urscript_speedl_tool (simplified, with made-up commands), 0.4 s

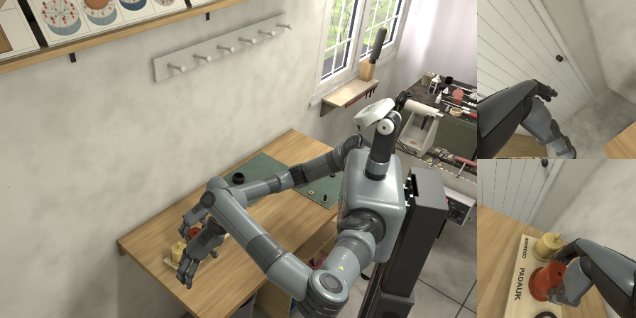R -148 1209 1114, 0 100 0, -91 0 -40, 51, tips 11 13 123, 27 80 124, 6 81 125, -14 43 56. L -97 939 747, 0 100 1, 74 -1 67, 96, tips 17 13 122, 29 -106 123, 6 -107 125, -18 -107 121. Camera 2169, 1 60 80, 100 -2 0

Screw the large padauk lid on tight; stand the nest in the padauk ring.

right: speedl(in_tool([-0.001, 0.001, 0.018, 0.00, 0.00, 0.00]), a=5)
right: rq_move(160)
right: set_thumb([-0.004, 0.000, 0.000])
right: set_index([0.000, 0.000, 0.000])
right: set_middle([0.000, 0.000, 0.000])
right: set_ring([0.000, 0.000, 0.000])
left: speedl(in_tool([0.000, 0.000, 0.000, 0.00, 0.00, 0.00]), a=5)
left: rq_move(0)
left: set_thumb([0.000, 0.000, 0.000])
left: set_index([0.000, 0.000, 0.000])
left: set_middle([0.000, 0.000, 0.000])
left: set_ring([0.000, 0.000, 0.000])
